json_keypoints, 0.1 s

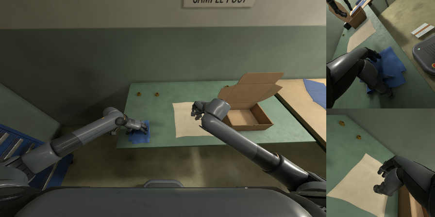R 496 -195 156, 1 2 -100, 100 1 1, 36, tips 17 21 123, 26 73 124, 6 73 125, -15 74 120. L 443 176 24, -1 8 -100, -14 99 8, 96, tips 17 13 122, 29 -106 123, 6 -107 125, -18 -107 121. Base. Head 0 52. Camera 125 0 690, 61 0 -79, 0 -100 0
{"right": {"points": [494.5, -197.1, 276.5, 468.2, -195.2, 156.1, 524.3, -194.6, 156.9], "thumb": [17.1, 20.6, 123.4], "index": [25.9, 73.1, 124.5], "middle": [5.6, 73.4, 124.5], "ring": [-15.0, 73.7, 120.5]}, "left": {"points": [443.4, 166.3, 143.5, 434.6, 233.7, 28.9, 450.8, 119.3, 19.0], "thumb": [16.7, 12.6, 121.8], "index": [29.1, -106.0, 123.1], "middle": [5.6, -107.0, 124.8], "ring": [-18.0, -106.9, 121.2]}, "base": [0.0, 0.0, 0.000], "head": [0.001, 0.909]}

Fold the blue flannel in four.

{"right": {"points": [494.7, -197.1, 276.4, 468.3, -195.3, 156.0, 524.6, -194.7, 156.8], "thumb": [17.2, 20.4, 123.4], "index": [26.4, 73.1, 124.5], "ring": [-15.4, 73.7, 120.5]}, "left": {"points": [444.4, 166.3, 148.7, 434.6, 233.7, 34.1, 450.7, 119.3, 24.2], "thumb": [16.7, 12.9, 122.3], "index": [29.2, -106.0, 123.0], "middle": [5.6, -107.3, 124.9], "ring": [-18.4, -106.8, 121.3]}}
